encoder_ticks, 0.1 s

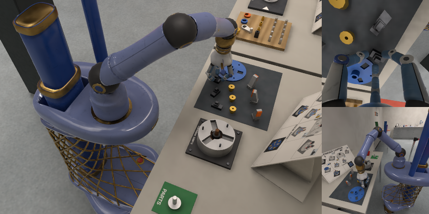R joints -10 45 52 101 -42 56 -92, 382 346 885, 0 0 -100, -99 17 0, 34, tips 0 -25 146, 22 12 146, -21 12 147. Torso joints 508. Base. Camera 550 -569 1817, -27 56 -78, 91 42 -2
1937,2554,2643,3194,1575,2688,1005,34,0,-25,146,22,12,146,-21,12,147,508,0,0,2048

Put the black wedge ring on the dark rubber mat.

1971,2514,2653,3206,1611,2699,1029,44,0,-30,146,26,15,146,-26,15,147,508,0,0,2048
